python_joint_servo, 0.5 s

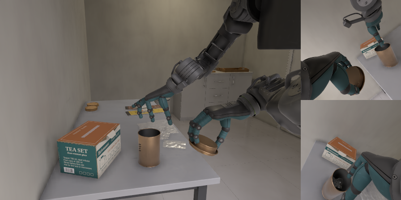R joints 5 50 -47 132 -7 -92 86, 390 -237 179, 9 -6 -99, 87 -49 10, 79, tips 16 -21 120, 18 46 124, 4 100 125, -18 145 98. L joints 52 15 -119 126 -16 -110 110, 276 -29 182, 36 -4 -93, -93 8 -36, 64, tips 15 -7 125, 20 -85 125, 3 -87 125, -12 -81 121. Torso joints 463. Base. Camera 518 467 431, -16 -96 -24, -99 17 0
right.servo_j([0.090, 0.873, -0.815, 2.309, -0.121, -1.614, 1.509])
right.gripper.move(0.079)
right.move_thumb(0.016, -0.021, 0.120)
right.move_index(0.018, 0.046, 0.124)
right.move_middle(0.004, 0.100, 0.125)
right.move_ring(-0.018, 0.145, 0.098)
left.servo_j([0.904, 0.265, -2.073, 2.191, -0.279, -1.921, 1.913])
left.gripper.move(0.064)
left.move_thumb(0.015, -0.007, 0.125)
left.move_index(0.020, -0.085, 0.125)
left.move_middle(0.003, -0.087, 0.125)
left.move_ring(-0.012, -0.081, 0.121)
torso.move(0.463)
base.move(0.000, 0.000, 0.000)

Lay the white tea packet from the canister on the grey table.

right.servo_j([0.042, 1.065, -0.837, 2.343, -0.076, -1.265, 1.380])
right.move_index(0.017, 0.048, 0.124)
left.servo_j([0.904, 0.264, -2.073, 2.191, -0.279, -1.921, 1.912])
left.gripper.move(0.049)
left.move_thumb(0.018, -0.061, 0.108)
left.move_index(0.020, -0.053, 0.119)
left.move_middle(0.005, -0.068, 0.121)
left.move_ring(-0.011, -0.073, 0.120)
